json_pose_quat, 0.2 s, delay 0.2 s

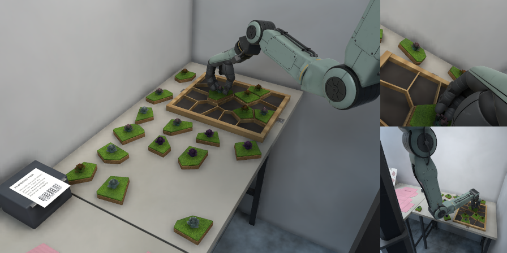R 597 86 53, 0 0 -100, 93 37 0, 26, tips 18 32 148, 31 77 149, 8 77 150, -13 50 72. Base. Camera -337 622 671, 73 -33 -59, -40 -92 2
{"arm": {"position": [0.597, 0.086, 0.053], "rotation": [0.001, 0.559, 0.829, -0.001], "gripper": 0.026, "thumb": [0.018, 0.032, 0.148], "index": [0.031, 0.077, 0.149], "middle": [0.008, 0.077, 0.150], "ring": [-0.013, 0.050, 0.072]}, "base": [0.000, 0.000, 0.000]}

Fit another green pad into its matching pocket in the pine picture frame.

{"arm": {"position": [0.597, 0.087, 0.045], "rotation": [0.002, 0.559, 0.829, 0.000], "gripper": 0.010, "thumb": [0.018, 0.036, 0.148], "index": [0.030, 0.075, 0.149], "middle": [0.008, 0.074, 0.149]}}
